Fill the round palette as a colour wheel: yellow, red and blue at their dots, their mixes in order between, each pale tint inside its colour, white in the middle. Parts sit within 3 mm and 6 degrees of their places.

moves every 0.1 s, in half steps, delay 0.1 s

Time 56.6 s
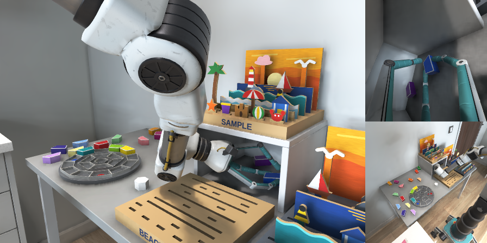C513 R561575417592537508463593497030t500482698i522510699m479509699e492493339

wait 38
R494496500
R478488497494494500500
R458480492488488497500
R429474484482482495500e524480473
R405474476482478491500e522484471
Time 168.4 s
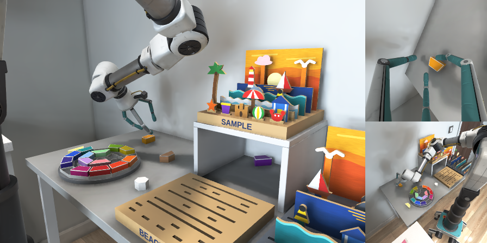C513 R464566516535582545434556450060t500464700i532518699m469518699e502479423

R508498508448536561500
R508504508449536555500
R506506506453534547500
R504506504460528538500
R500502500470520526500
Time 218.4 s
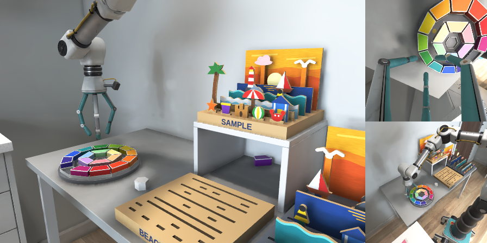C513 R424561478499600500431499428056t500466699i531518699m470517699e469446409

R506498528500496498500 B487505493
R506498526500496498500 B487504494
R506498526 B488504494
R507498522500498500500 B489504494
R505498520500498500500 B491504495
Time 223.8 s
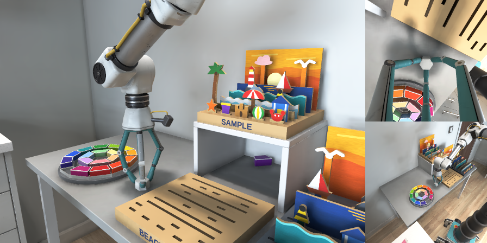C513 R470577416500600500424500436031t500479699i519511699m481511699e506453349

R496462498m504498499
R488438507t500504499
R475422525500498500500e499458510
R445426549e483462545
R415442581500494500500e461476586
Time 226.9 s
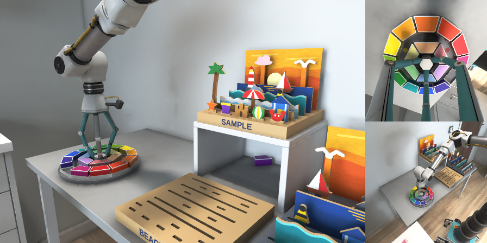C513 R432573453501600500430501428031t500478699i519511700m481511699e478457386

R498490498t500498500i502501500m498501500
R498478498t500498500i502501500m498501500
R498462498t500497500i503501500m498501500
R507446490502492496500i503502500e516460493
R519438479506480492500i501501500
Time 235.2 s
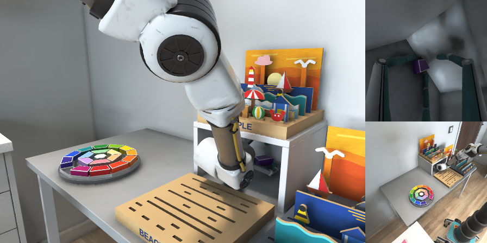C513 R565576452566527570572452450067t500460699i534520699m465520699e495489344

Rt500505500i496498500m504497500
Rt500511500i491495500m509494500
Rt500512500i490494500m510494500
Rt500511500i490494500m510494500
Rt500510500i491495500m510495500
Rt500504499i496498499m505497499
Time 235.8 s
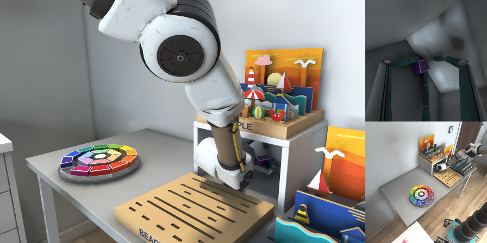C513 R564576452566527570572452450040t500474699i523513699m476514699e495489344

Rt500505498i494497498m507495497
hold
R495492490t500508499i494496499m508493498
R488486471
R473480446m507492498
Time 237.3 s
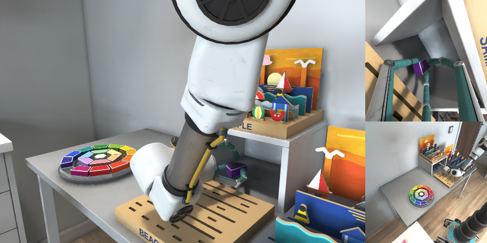C513 R529566412567528569571452449029t500477699i513508697m479514699e507477310

R393474402500498500500
R411492419
R433514440e493516488
R458528462
R477530481
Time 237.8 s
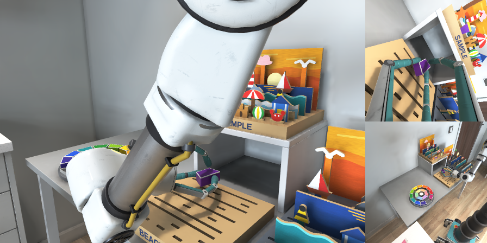C513 R510564395567528569572452450029t500477699i513508697m479514699e506479303

R488526491
R494520498
hold
R498506500
hold
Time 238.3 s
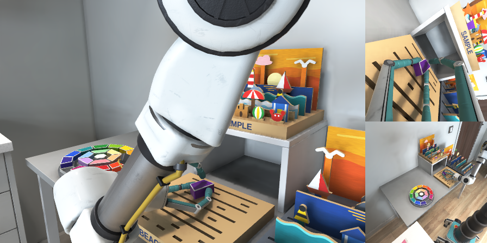C513 R508569393567528569572452450029t500477699i513508697m479514699e505482305

R498498500m506490497
hold
hold
Rt500503499m504495499
Rt500501500m501500500
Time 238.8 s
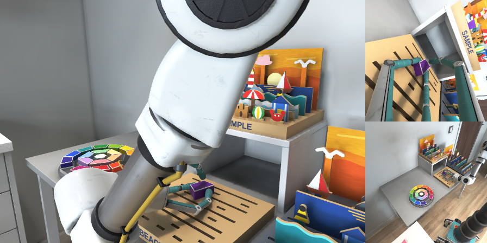C513 R508569393567528569572452450029t500477699i513508697m478513699e505482305

Rt500499500i501501500m499501500
Rt500498500i502501500m499501500
Rt500497500i503502500m498500500
Rt500497500i503502500m498501500
Rt500492500i511506501m493503500
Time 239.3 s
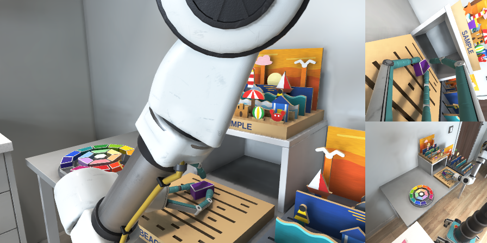C513 R508569393567528569572452450036t500474699i516509697m476515700e505482305

Rt500490500i514508502m491504500
Ri513507502m494502500
hold
hold
hold
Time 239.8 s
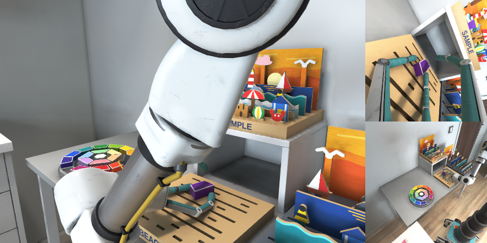C513 R508569393567528569572452450059t500464699i530518699m469518700e505482305

R498496500
R498490500
R498476500i501501500
R498456500
R498442498505504512500
R498434498510508529500
R498440498519518551500
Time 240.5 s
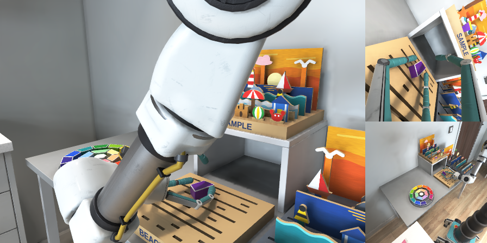C513 R508561393566531568574458447059t500464699i531518699m469518700e507476300

R500450500526528574500
R502464500529540590500
R502474502532550600500e505436446
R502484502530560600500
R502490504528566600500
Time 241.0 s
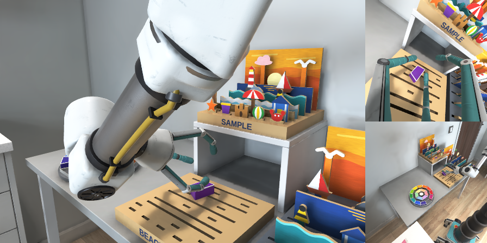C513 R509556392559553561567509427060t500464699i531518699m469518700e508464289

R502494504525572596500
R504496502521580591500
R504498502517586587500
R504500502511590585500
R504502504507596579500
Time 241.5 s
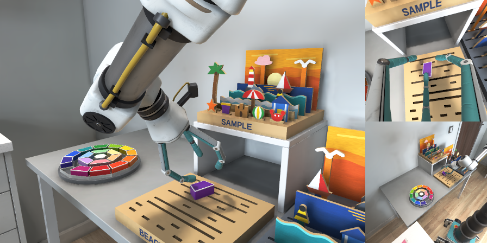C513 R509558392542580543499548412060t500464699i531518699m469518700e509458287

R502502504502600574500
R502504504496604568500
R504504502490606564500e511492545
R504506502485606557500
R504504504481604549500
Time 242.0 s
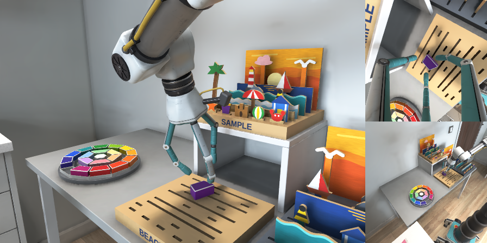C513 R510560391517597518417524449060t500464699i531518699m469518700e511457294

R502504504480594541500
R500504502480580531500
R498502500483556521500e504502536
R496500500489532511500
hold
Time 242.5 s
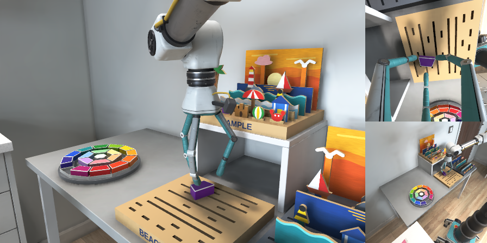C513 R509562391501600501400501496060t500464699i531518699m469518700e512457304

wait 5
R498498500
hold
hold
R500524500500498500500
R500546500500496500500
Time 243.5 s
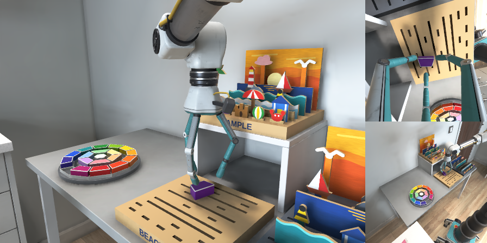C513 R510562391500600500400500499060t500464699i531518699m469518700e512458305

R498556500
R498548500
hold
R496512498
hold
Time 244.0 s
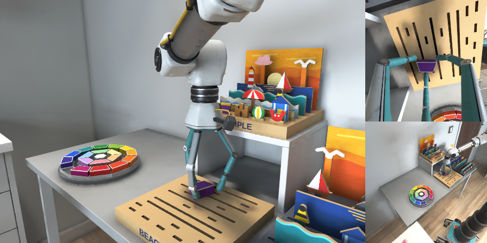C513 R510571391499600500400499497060t500464699i531518699m469518700e512461307

hold
hold
Rt500503500i498499500m503499500
Rt500508500i493496500m507496500
Rt500512500i490494500m511494500
Rt500511500i490494500m510494500
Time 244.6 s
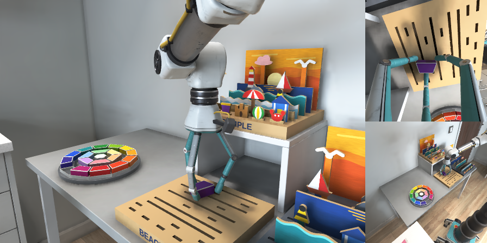C513 R510571391500600500400500497045t500472699i525515699m475515700e512461307

Rt500502499i497498499m504498499
Rt500502498i495498498m507495497
R498494500i496500499m508495497
R498474500t500506499i493499499m510493497
R494452502m509494498
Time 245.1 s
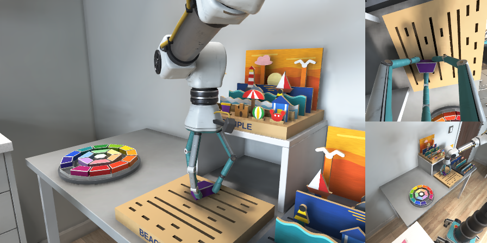C513 R510571391500600500400500497040t500474698i523512699m476514699e512461307

R477442509500506498500
R453446517500516500500i494500499e504484506
R414464535500532500500e502498532
R381478551500546500500
R356492560500556500500
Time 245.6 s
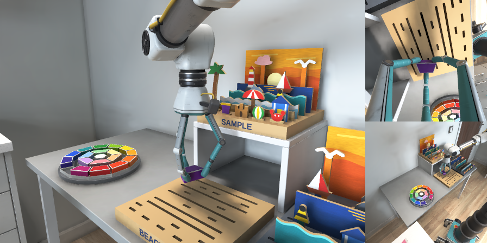C513 R499562396500600500401500512039t500476699i522512699m475514700e512459310

R348496565500560500500
R346498565500560500500t500503500i494501499
R344498565500560502500e476542601
R344496565500560502500
R346496565500560502500t500504499i495497499
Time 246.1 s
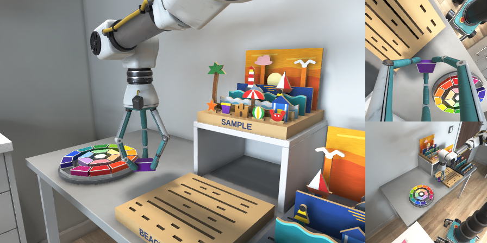C513 R467562410500600500415500552039t500476699i521513699m475514700e508468331

R346498563500560500500
R346498563502562500500
R346498565502562500500e434550610
R346498565502560500500
R350502563500560502500i495500499
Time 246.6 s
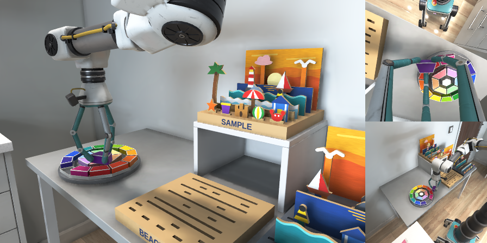C513 R433562425500600500448500585038t500476699i521510699m475514700e496479355

R356508560500556502500
R383520547502546500500
R414526535502534500500
R451524517i494501499
hold
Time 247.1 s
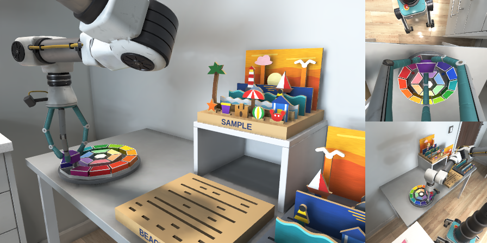C513 R414566433499600500472500596038t500476699i521511699m475514700e480488369

hold
R496498500
hold
hold
hold
R496518500500502500500
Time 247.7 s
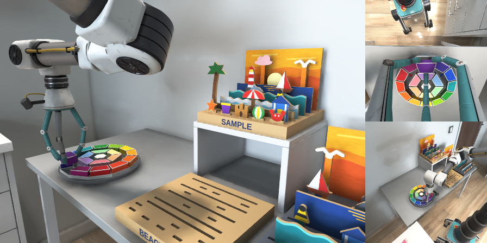C513 R413566433499600501473499596038t500476699i521511699m475514700e479489370

R496536500
R496542498
R496534500
R498524498e496504500
R498518498i494502499m509493497
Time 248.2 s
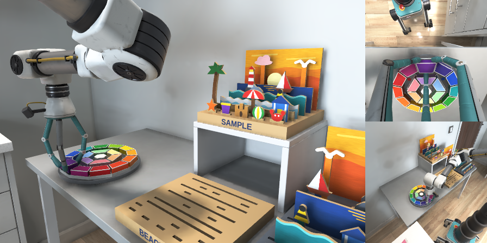C513 R413573433499600500474499597038t500476699i521511699m475514700e478492369

R498510500
hold
Ri496497499m511495498
hold
hold
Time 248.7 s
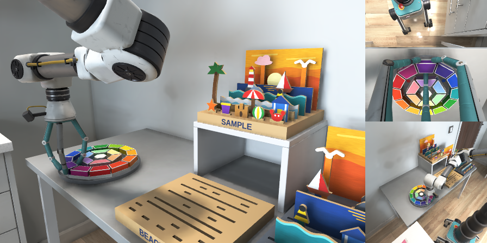C513 R413575434499600501474499596038t500476699i520511698m475514700e478492369

hold
hold
hold
hold
Ri495500499m510494497
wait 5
Rm508494498
R496498500t500502500i498500500m504497499
R496494500t500499500i501500500m500501500
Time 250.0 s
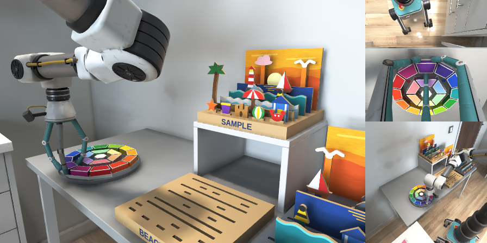C513 R413575434499600501474499597038t500476699i520510698m474514700e478492369

R496486500i501501500m499501500
R498466500t500498500i502501500m499501500
R500446500t500497500i502502500m498501500
R506438508t500496500i503502500m497502500
R517438519t500493500i507505500m496502499
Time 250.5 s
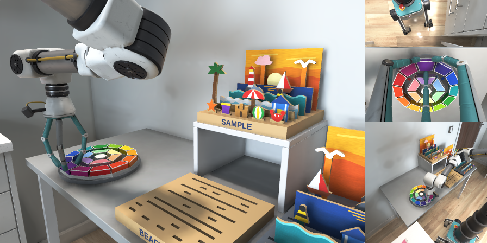C513 R413569434499600501474499597043t500473699i523512698m472516700e479489369

R532426536498500498500t500494501i506504501m498501500
R547406551i505504501
R557392559t500498500m501500500
R557390559e519430525
R547408549
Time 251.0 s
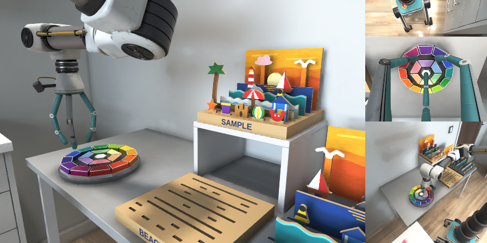C513 R421552442500600500474500597056t500466700i530517699m470517700e482479374

R534432536
R517462521
R506480508
R500492502
hold
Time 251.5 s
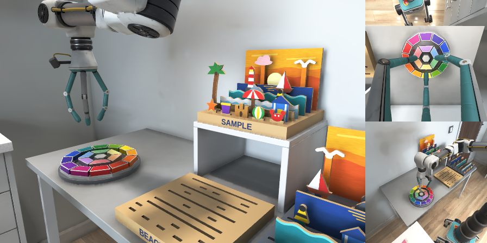C513 R427541448500600500474500597056t500466699i530517699m470517700e483473376

hold
hold
hold
hold
hold
